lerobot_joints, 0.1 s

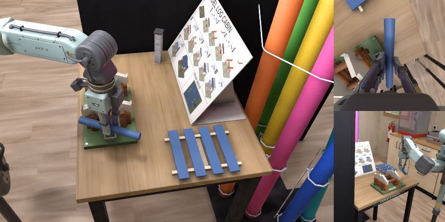R joints -108 103 67 132 -115 -97 -5, 477 201 128, 1 0 -100, -40 -92 0, 20. Torso joints 619. Base. Camera 569 -360 773, 8 68 -73, 100 -8 3
{"j1.pos": -108.3, "j2.pos": 102.8, "j3.pos": 67.0, "j4.pos": 132.1, "j5.pos": -115.0, "j6.pos": -97.4, "j7.pos": -4.8, "grip.pos": 17, "t1.pos": 618.5, "forward.pos": 0.0, "left.pos": 0.0, "turn_left.pos": 0.0}

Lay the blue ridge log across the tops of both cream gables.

{"j1.pos": -109.9, "j2.pos": 103.8, "j3.pos": 64.9, "j4.pos": 126.7, "j5.pos": -116.5, "j6.pos": -100.9, "j7.pos": 16.4, "grip.pos": 0, "t1.pos": 618.4, "forward.pos": 0.0, "left.pos": 0.1, "turn_left.pos": 0.0}
